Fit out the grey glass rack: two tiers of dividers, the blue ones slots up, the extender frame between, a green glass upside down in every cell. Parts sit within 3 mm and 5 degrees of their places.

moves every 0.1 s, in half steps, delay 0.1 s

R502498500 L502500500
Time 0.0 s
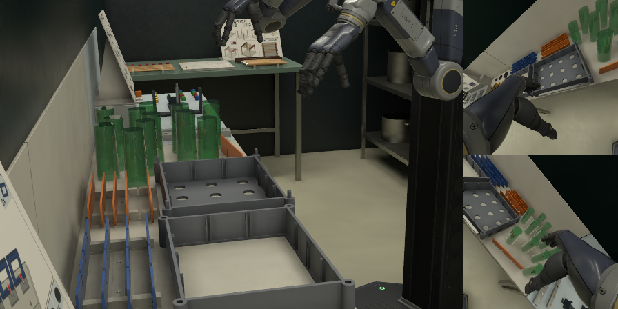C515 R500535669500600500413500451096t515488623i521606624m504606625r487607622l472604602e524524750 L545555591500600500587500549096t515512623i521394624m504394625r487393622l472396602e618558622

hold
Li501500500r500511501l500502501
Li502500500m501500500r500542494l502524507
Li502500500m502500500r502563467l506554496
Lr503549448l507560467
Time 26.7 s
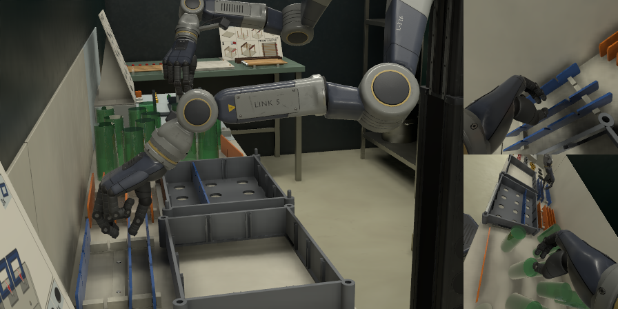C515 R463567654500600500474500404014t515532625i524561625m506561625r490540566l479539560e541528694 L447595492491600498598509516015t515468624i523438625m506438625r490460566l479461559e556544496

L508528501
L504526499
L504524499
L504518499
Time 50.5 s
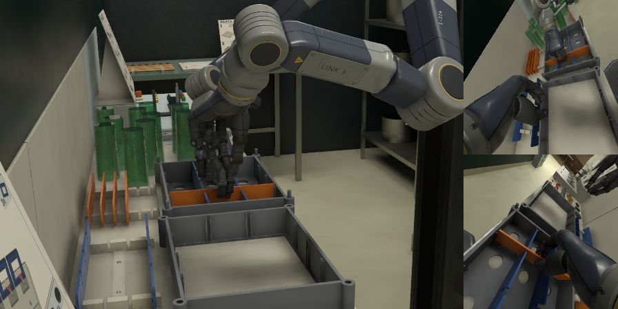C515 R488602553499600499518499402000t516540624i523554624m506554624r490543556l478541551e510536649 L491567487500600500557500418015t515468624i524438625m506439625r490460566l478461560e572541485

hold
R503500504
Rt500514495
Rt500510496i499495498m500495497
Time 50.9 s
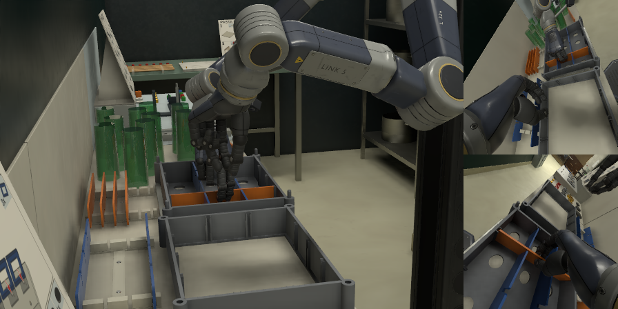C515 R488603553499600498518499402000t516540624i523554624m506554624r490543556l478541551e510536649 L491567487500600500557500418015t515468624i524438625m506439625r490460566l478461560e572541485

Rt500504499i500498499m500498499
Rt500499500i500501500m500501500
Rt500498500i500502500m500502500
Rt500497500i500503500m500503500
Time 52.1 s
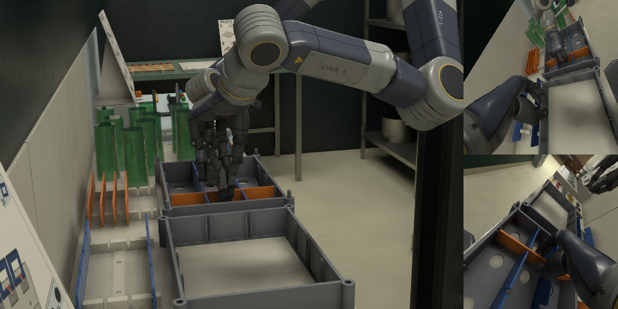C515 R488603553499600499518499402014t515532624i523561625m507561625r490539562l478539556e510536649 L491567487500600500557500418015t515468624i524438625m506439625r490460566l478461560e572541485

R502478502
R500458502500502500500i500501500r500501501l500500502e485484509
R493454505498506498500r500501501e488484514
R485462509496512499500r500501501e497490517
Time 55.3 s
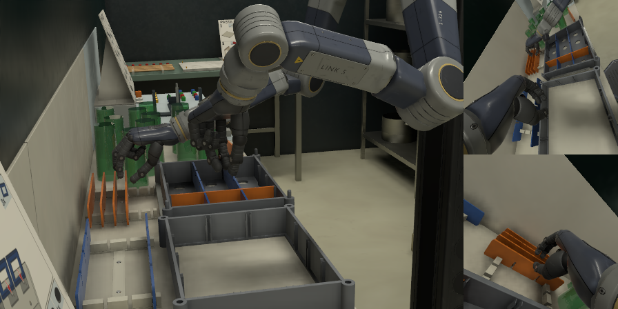C515 R436596569451587491415450485015t515532624i523562625m507562625r490540566l478539559e538555635 L491567487500600500557500418015t515468624i524438625m506439625r490460566l478461560e572541485

hold
hold
R500504502501502494500
R500512502502502488500
R500520502502500489500
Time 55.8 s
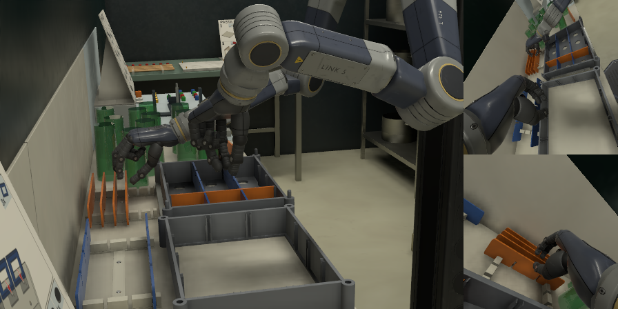C515 R436596569452588492414452485015t515532624i523562625m507562625r490540566l478539559e537555634 L491567487500600500557500418015t515468624i524438625m506439625r490460566l478461560e572541485

R501526504
R503528504
R503526504t500503500i500496500m500496500
R502514502500500498500t500504500i500495500m500495500
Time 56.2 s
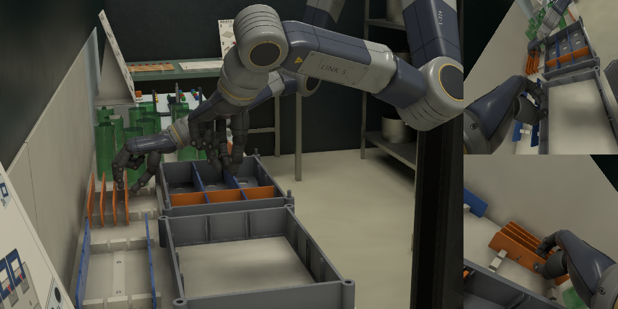C515 R436602569456590493412456485015t515532624i523562625m507562625r490540566l478539559e536554633 L491567487500600500557500418015t515468624i524438625m506439625r490460566l478461560e572541485

R500502502499500496500t500504500i500495500
R498498502500500490500i500498499m500499499
R498498502504500485500t501507498i500496499m499496499r500501498l500500499
R498496500503500483500t500501500i500498500m500499500r500501500l501500500
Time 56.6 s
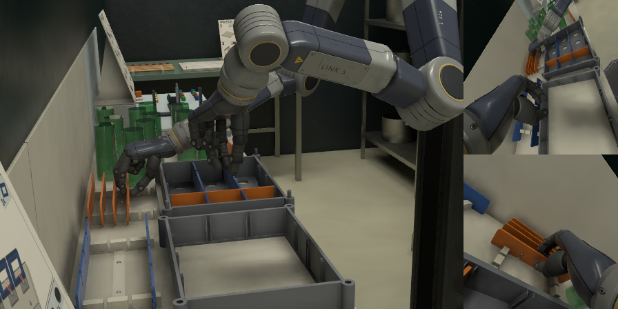C515 R436604569460591493410459485006t515536624i523557625m507557625r490540566l478539559e534553633 L491567487500600500557500418015t515468624i524438625m506439625r490460566l478461560e572541485

R498496500503500481500t500506498i499496499m500497499r500500499l501500499
R500498500502500488500t501511496i499494498m500495498r500500497l501500497
Rt501510496i499496498
Rt501508498r500500497
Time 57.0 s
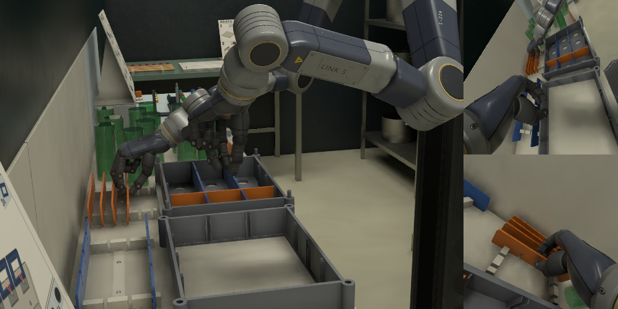C515 R436604569471596495406471484001t515539623i523555625m506555624r490540564l479539558e531552631 L491567487500600500557500418015t515468624i524438625m506439625r490460566l478461560e572541485

Rt501508497i499495498r500500497l500500498
Rt502512496i499493498m499494497l500500498
Rt502513495r500500497l500501498
Ri499493497m499493497l500501498
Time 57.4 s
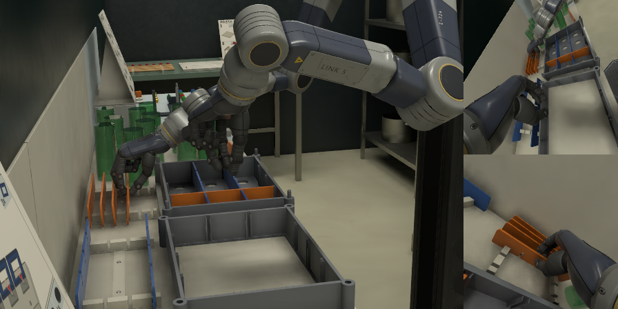C515 R436604568471596495406471484000t515540623i523555625m506555624r491540560l479539554e531552631 L491567487500600500557500418015t515468624i524438625m506439625r490460566l478461560e572541485

Rm500493497r499501497l500501498
Ri498493497l500501498
hold
R503494504r500501499l500501499
R503482504
R502466502
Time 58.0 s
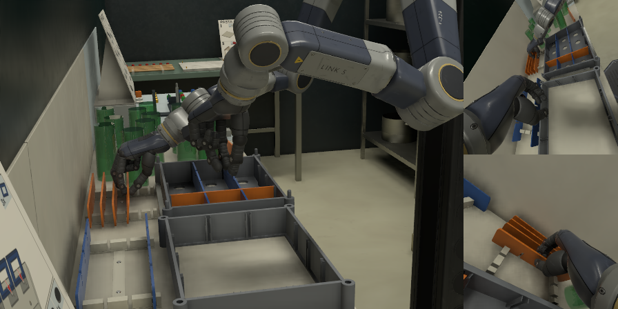C515 R436603569471596495406471484000t515540623i523554625m506555624r490542557l478541551e531552632 L491567487500600500557500418015t515468624i524438625m506439625r490460566l478461560e572541485

R502446502r500502499
R500434502
R501440504
R501454504e489496506
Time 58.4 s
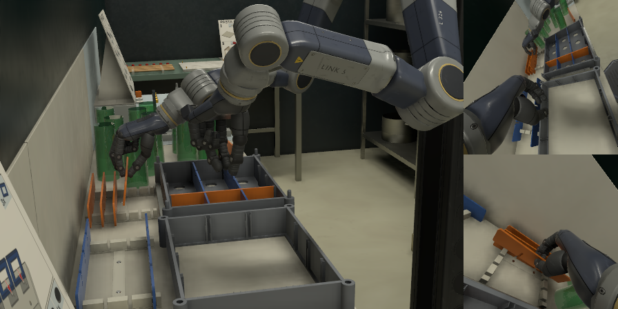C515 R436592568471596495406471484000t516540623i523554625m506554624r490543556l478542551e531552632 L491567487500600500557500418015t515468624i524438625m506439625r490460566l478461560e572541485

R502476502
hold
R502498502
hold
R502496502
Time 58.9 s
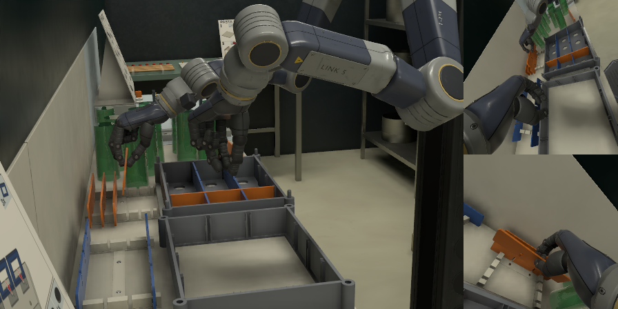C515 R436588568471596495406471484000t516540623i523554625m506554624r490543556l478542551e530552633 L491567487500600500557500418015t515468624i524438625m506439625r490460566l478461560e572541485

R505488503500496500500
R509478505500492500500
R517480505500484498500
R527488504502476498500
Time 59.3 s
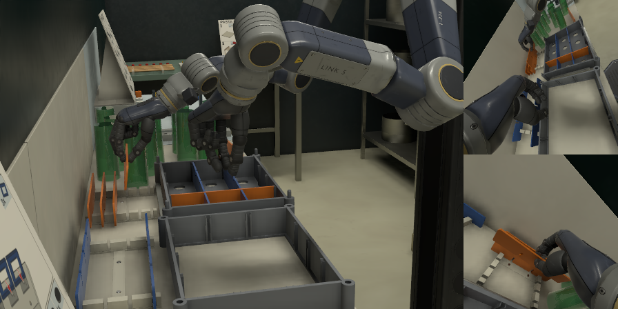C515 R437585569472596494406471480000t516540623i523554625m506554624r490543556l478542551e531552634 L491567487500600500557500418015t515468624i524438625m506439625r490460566l478461560e572541485

R534494507502470498500
R535496506502468498500t500513495i499493498
R537498506502466498500
R537500506502464498500
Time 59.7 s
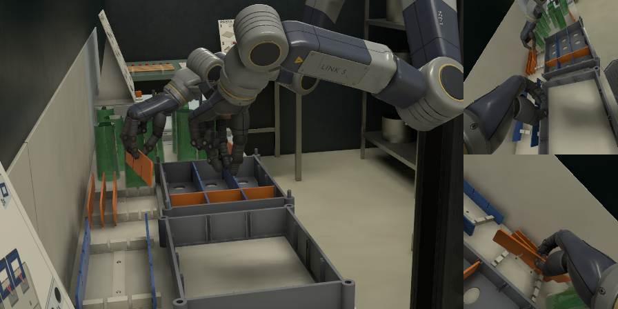C515 R444584569475596489413473459000t516540623i523554625m506554624r490543556l478542551e535554639 L491567487500600500557500418015t515468624i524438625m506439625r490460566l478461560e572541485

R537498506502464498500
R537498506504466497500
R537498506504466497500
R537500506502464498500
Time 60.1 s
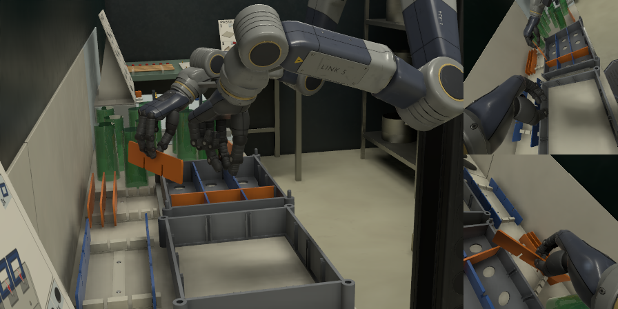C515 R452584570480597486426475437000t515540623i523554625m506554624r490543556l478542551e539555644 L491567487500600500557500418015t515468624i524438625m506439625r490460566l478461560e572541485

R537500506502464498500
R537498506504464499500
R537498506504464499500e495494519
R537498504502464500500
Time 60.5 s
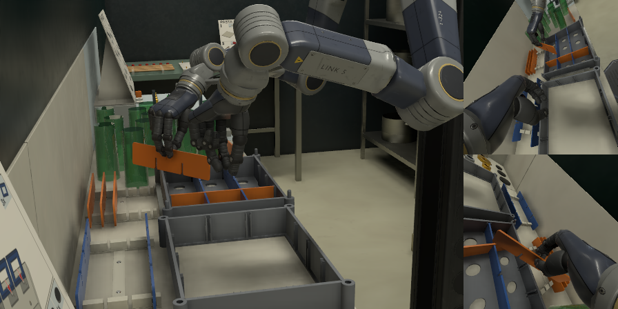C515 R460584570485597483446478419000t515540623i523554625m506554624r490543556l478542551e541555647 L491567487500600500557500418015t515468624i524438625m506439625r490460566l478461560e572541485

R537498506502464500500
R537498506504464499500
R537498504504466499500
R537500504504466499500
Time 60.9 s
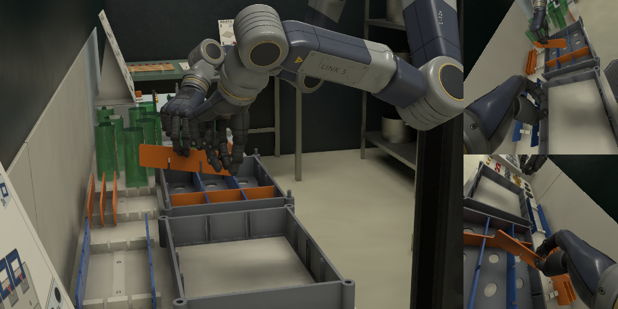C515 R468584571490598482469480407000t515540623i523554625m506554624r490543556l478542551e540555650 L491567487500600500557500418015t515468624i524438625m506439625r490460566l478461560e572540485

R537500506504464499500
R537498506502464500500
R537498504502466500500
R537500504504466499500
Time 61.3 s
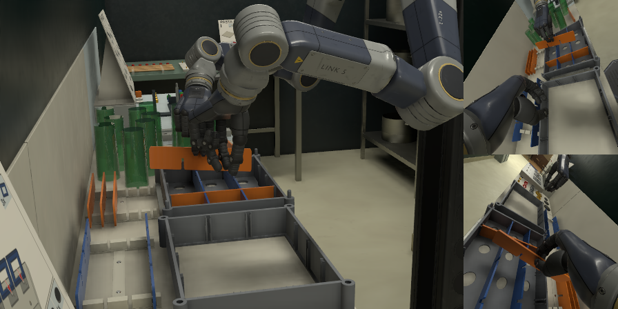C515 R477584572494598482495482402000t515540623i523554625m506554624r490543556l478542551e538554651 L491567487500600500557500418015t515468624i524438625m506439625r490460566l478461560e572540485

R535502504504468499500
R531506503502474500500
R521512503500482500500
R513516504500488500500
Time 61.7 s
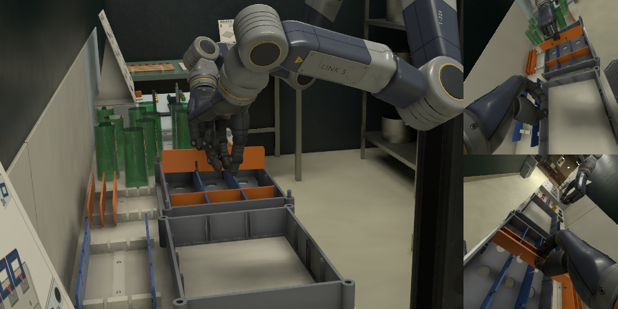C515 R483585572498599483516484403000t515540623i523554625m506554624r490543556l478542551e536553652 L491567487500600500557500418015t515468624i524438625m506439625r490460566l478461560e572540485

R509510503
R504502501
hold
hold
R500500502500502502500
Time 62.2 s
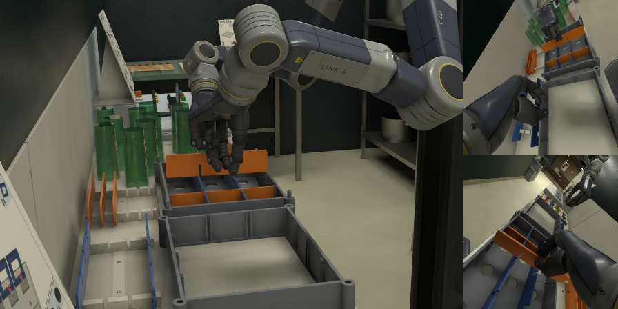C515 R485587572499599483520484403000t515540623i523554625m506554624r490543556l478542551e536553652 L491567487500600500557500418015t515468624i524438625m506439625r490460566l478461560e572540485

R501500504501502506500
R503502504499502508500
R503506504
R504510501500500500500
